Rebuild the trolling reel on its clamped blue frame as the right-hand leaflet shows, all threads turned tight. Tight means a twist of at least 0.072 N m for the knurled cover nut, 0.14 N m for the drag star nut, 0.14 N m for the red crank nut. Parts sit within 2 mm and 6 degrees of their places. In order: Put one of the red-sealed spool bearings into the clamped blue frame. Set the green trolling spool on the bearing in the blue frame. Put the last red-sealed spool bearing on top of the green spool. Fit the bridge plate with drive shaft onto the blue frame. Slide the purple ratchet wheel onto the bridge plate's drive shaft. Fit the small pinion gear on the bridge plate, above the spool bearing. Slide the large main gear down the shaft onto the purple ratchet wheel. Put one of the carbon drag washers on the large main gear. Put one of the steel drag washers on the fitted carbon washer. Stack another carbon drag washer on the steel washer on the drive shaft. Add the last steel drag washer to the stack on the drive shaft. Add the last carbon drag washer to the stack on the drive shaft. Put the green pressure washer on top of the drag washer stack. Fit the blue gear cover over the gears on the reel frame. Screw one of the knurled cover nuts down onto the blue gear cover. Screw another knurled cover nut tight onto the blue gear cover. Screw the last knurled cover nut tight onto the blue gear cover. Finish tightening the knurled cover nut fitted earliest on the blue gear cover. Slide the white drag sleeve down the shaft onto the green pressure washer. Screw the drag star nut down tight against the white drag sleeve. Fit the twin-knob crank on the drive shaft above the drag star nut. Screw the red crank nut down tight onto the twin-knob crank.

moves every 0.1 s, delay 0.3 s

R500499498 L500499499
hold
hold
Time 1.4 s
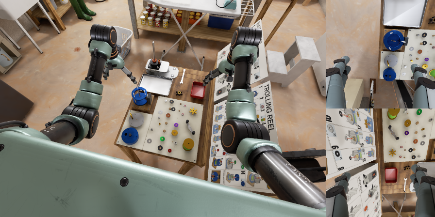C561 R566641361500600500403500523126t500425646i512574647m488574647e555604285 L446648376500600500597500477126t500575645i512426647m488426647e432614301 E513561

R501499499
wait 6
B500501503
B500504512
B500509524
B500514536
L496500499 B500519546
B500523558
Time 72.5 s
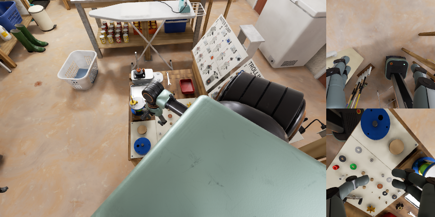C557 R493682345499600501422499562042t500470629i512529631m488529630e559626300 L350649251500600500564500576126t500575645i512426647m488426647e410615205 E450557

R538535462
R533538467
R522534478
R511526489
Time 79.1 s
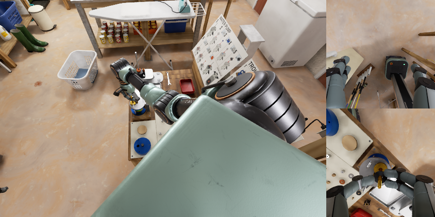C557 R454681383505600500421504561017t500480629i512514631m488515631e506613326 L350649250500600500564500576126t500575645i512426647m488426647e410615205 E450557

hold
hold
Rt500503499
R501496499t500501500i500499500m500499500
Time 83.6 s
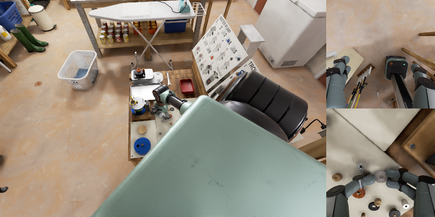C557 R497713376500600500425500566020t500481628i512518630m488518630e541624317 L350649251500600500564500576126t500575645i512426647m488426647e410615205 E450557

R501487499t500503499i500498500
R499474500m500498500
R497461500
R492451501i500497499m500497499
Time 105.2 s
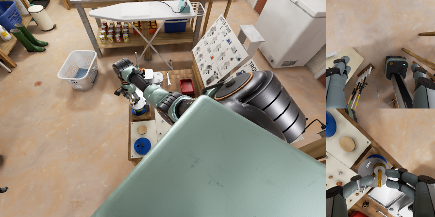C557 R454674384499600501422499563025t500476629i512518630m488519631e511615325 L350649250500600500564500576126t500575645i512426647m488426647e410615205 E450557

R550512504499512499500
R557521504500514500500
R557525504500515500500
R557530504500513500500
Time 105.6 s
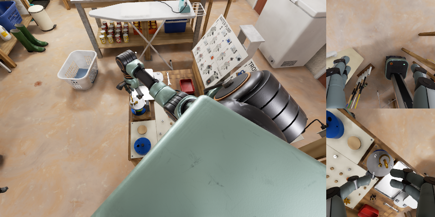C557 R465670384500600500430500571036t500473629i512526631m488526631e523618327 L350649250500600500564500576126t500575645i512426647m488426647e411615205 E450557

R554531504500510500500
R553535503500506500500
R550537503
R547541502500501500500
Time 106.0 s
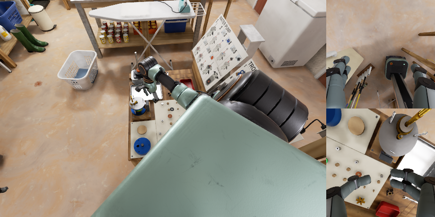C557 R488682387500600500445500583036t500473629i512526631m488526631e543618326 L350649250500600500564500576126t500575645i512426647m488426647e410615205 E450557

R540541502
R528535501
R515526500
R505514499
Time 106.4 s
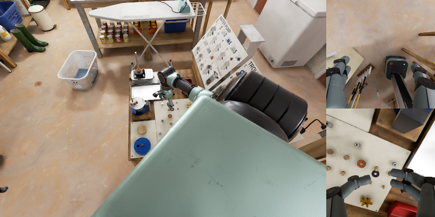C557 R508698388500600500449500586036t500473629i512526631m488526631e553617325 L350649251500600500564500576126t500575645i512426647m488426647e410615205 E450557

hold
hold
hold
R500504499
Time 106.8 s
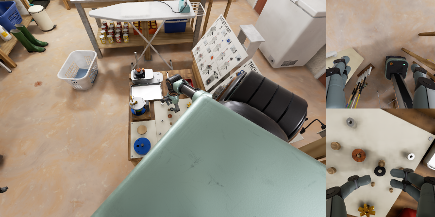C557 R514708388500600500449500586036t500473629i512526631m488526631e551618325 L350649251500600500564500576126t500575645i512426647m488426647e410615205 E450557

R500509499
R499511498
R499510498
R500506499
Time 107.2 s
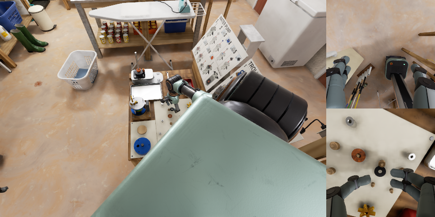C557 R514709388500600500449500586036t500473629i512526631m488526631e549618325 L350649251500600500564500576126t500575645i512426647m488426647e410615205 E450557

R501503499
hold
hold
hold
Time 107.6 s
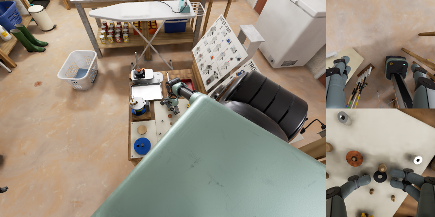C557 R514713388500600500449500586036t500473629i512526631m488526631e547618325 L350649251500600500564500576126t500575645i512426647m488426647e410615205 E450557

hold
hold
hold
R499499499
hold
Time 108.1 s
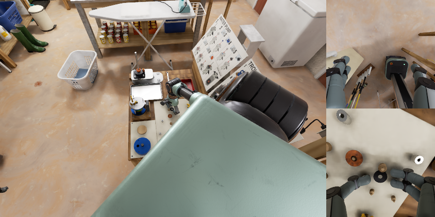C557 R514713388500600500449500586036t500473629i512526631m488526631e547619325 L350649251500600500564500576126t500575645i512426647m488426647e410615205 E450557

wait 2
R500500499t500510500i500492500m500492500
Rt500513500i500488500m500488500
Rt500512500i500488500m500488500
Rt500502500i500499500m500496500
Rt500498498i500500498m500499498
Rt500499497i500499498m500498497
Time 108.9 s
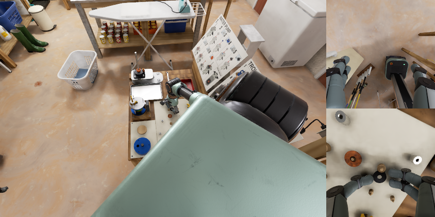C557 R514713388500600500449500586019t500482630i512518631m488519631e547619325 L350649251500600500564500576126t500575645i512426647m488426647e410615205 E450557

Ri500499499m500499498
Rt500502499i500498500m500498500
R500494499t500501500m500499501
R500487499500499500500
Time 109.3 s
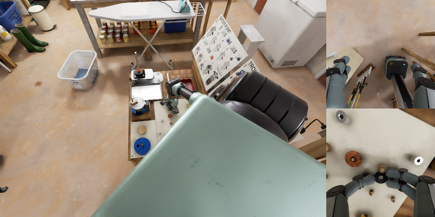C557 R514714388500600500449500586020t500480629i512517630m488518630e547619325 L350649251500600500564500576126t500575645i512426647m488426647e410615205 E450557

R499475499500498500500t500501500
R497462499500497500500m500498499
R489451498500495500500t500501500i500499500m500498499
R479445498500493500500t500503501i500498501m500497500
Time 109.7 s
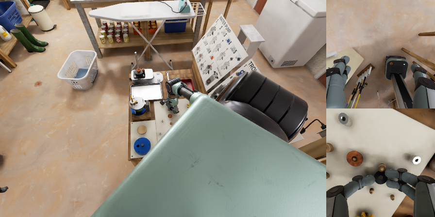C557 R513710388500600500448500585019t500481628i512516630m488518631e550618325 L350649251500600500564500576126t500575645i512426647m488426647e410615205 E450557

R477454497499494500500t500504501i500496501m500496501
R486476498499496500500t500504501m500496501
Rt500499500i500499500m500499500
Rt500502499i500498499m500498499
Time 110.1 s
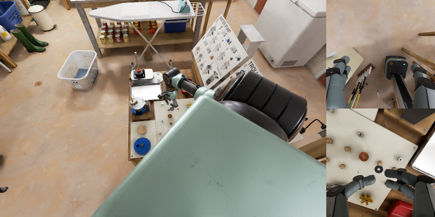C557 R507690388500600501441499581015t500483629i512514630m488515630e555615327 L350649251500600500564500577126t500575645i512426647m488426647e410615205 E450557

Rt500499500i500499500m500499500
R502499500t500500501i500500501m500500501
R503502503501502500500t500491508i500510507m500509507
R504507508502504500500t500477515i500523513m500522513
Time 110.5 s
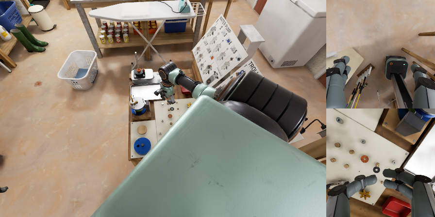C557 R505687387500600500440500580009t500485629i512511630m488512630e555615327 L350649251500600500564500576126t500575645i512426647m488426647e410615205 E450557

R505516514503509501500t500470514i500529513m500528513
R507524518503513502500i500522507m500522507
R508529519504515503500i500516503m500516503
R508529518505514503500t500495500
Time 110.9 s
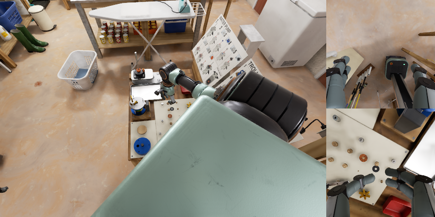C557 R506690390500600501443499582038t500470641i512526641m488526641e553615328 L350649251500600500564500576126t500575645i512426647m488426647e410615205 E450557

R506524512504510502500i500505501m500505501
R504515506502506501500
R502506502
hold
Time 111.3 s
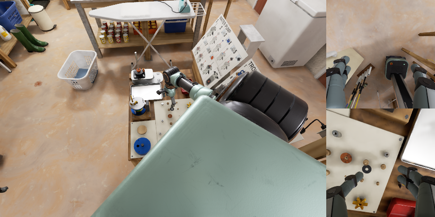C557 R509702398497600506461493592076t500453646i512546646m488546646e547616329 L350649251500600500564500576126t500575645i512426647m488426647e410615205 E450557

hold
hold
R500504500501500500500
R500509500
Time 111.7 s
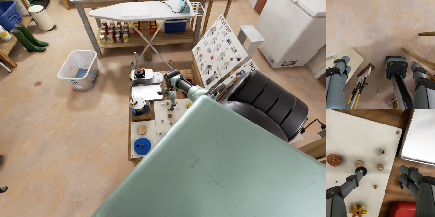C557 R510705399497600508464492593078t500452645i512547646m488547646e546616329 L350649251500600500564500576126t500575645i512426647m488426647e410615205 E450557

R500508499
R501504499
hold
R503501499
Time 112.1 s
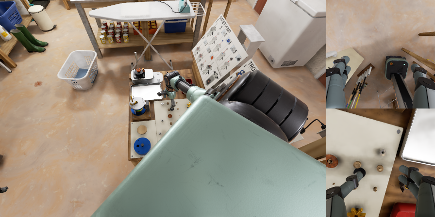C557 R510708400497600508464491593078t500452645i512547646m488547646e544616330 L350649251500600500564500576126t500575645i512426647m488426647e410615205 E450557

R505501499
R507501499
R508501499
R507501499t500500501
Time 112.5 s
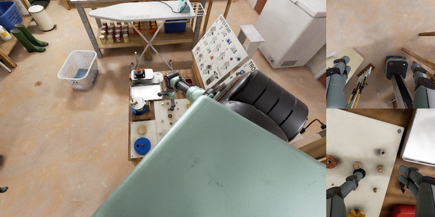C557 R510708400497600508464491593078t500452645i512547646m488547646e543616330 L350649251500600500564500576126t500575645i512426647m488426647e410615205 E450557

R505501499
hold
hold
R502501498
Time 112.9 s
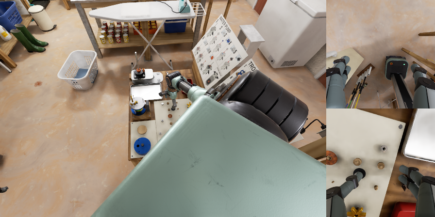C557 R512708400497600508464491593078t500452646i512547646m488547646e545616330 L350649251500600500564500576126t500575645i512426647m488426647e410615205 E450557

hold
Rt500499500
R502500499t500503499i500495498m500495498
R501494498t500509493i500487488m500487488
R501488498t500511488i500486485m500486485
R501484498t500511486i500489488m500489488
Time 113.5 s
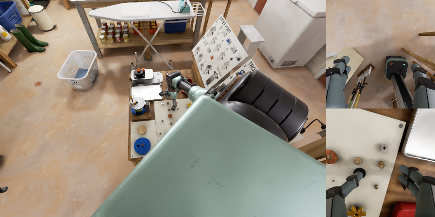C557 R512708400497600508464492593076t500453646i512546646m488546646e545616330 L350649251500600500564500576126t500575645i512426647m488426647e410615205 E450557

R503486495500502500500t500510490i500492494m500492494
R505495485497510500500i500497498m500497498
R509505476494518499500t500504498i500496499m500497499
R509511476494520499500t500500503i500499500
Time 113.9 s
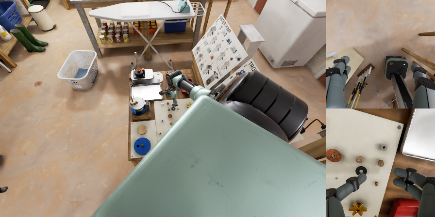C557 R513703399497600508465491593045t500468631i512530631m488529631e550615329 L350649251500600500564500576126t500575645i512426647m488426647e410615205 E450557

R508512480496517499500t500495505i500496499m500496499
R505508488498510499500t500501499i500499500m500499500
Rt500505497
Rt500508496i500499500m500499500
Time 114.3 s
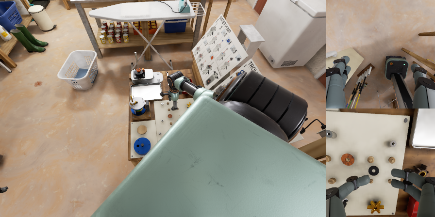C557 R516707390500600501490499599040t500469632i512527630m488526630e553617325 L350649251500600500564500576126t500575645i512426647m488426647e410615205 E450557

R500499499t500502499i500500501m500501500
R500500499
R500504499499500501500i500501500m500501500
R500509500
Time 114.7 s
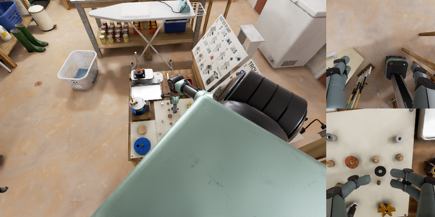C557 R517708389500600501493499600034t500474629i512526630m488525630e553617325 L350649251500600500564500576126t500575645i512426647m488426647e410615205 E450557

R500511500
R500510499
R500507499
hold
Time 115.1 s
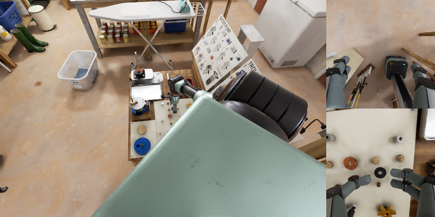C557 R516711389499600500493500600036t500473629i512526631m488526630e550618326 L350649251500600500564500576126t500575645i512426647m488426647e410615205 E450557

R500500499
hold
hold
Rt500504500i500496500m500496500
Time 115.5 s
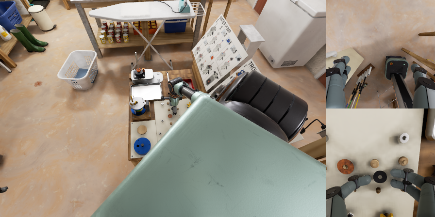C557 R516713389499600500493500600036t500473629i512526630m488526630e548618326 L350649251500600500564500576126t500575645i512426647m488426647e410615205 E450557

Rt500512500i500488500m500488500
R501499499
Rt500509500i500489500m500489500
Rt500497500i500499500m500499500
Rt500497498i500499498m500499498
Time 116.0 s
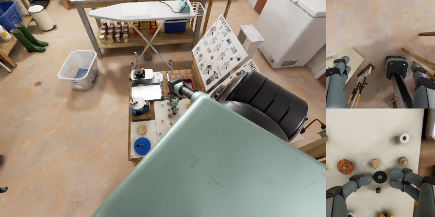C557 R516713389499600500493500600022t500480629i512520631m488520630e548618326 L350649251500600500564500576126t500575645i512426647m488426647e410615205 E450557

Rt500499497i500498498m500498498
Rt500502499i500496499m500496499
R500497499t500503499
R500491499
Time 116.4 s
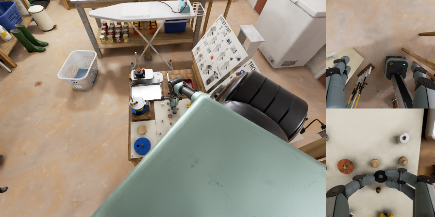C557 R516713389500600500493500600020t500480629i512516630m488517630e548618326 L350649251500600500564500576126t500575645i512426647m488426647e410615205 E450557

R499482499500498500500t500504499i500496499
R493469499500495500500m500497499
R484459497500491500500
R472453497500486500500
